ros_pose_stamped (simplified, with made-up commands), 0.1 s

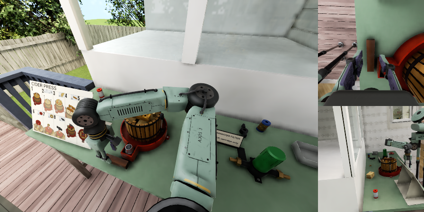R 395 332 859, 0 0 -100, 100 6 0, 45. Base. Head 22 40. Camera 235 32 1348, 71 29 -64, 38 -93 0
pose: {position: {x: 0.3949, y: 0.3315, z: 0.8588}, orientation: {x: 0.687, y: 0.727, z: 0.000, w: 0.002}}
gripper: {position: 0.0453}
base: {forward: 0.0000, left: 0.0000, turn_left: 0.000}
head: {pan: 0.385, tilt: 0.697}

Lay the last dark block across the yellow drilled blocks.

pose: {position: {x: 0.3932, y: 0.3343, z: 0.8558}, orientation: {x: 0.686, y: 0.728, z: -0.001, w: 0.000}}
base: {forward: 0.0000, left: 0.0002, turn_left: 0.000}
head: {pan: 0.382, tilt: 0.697}
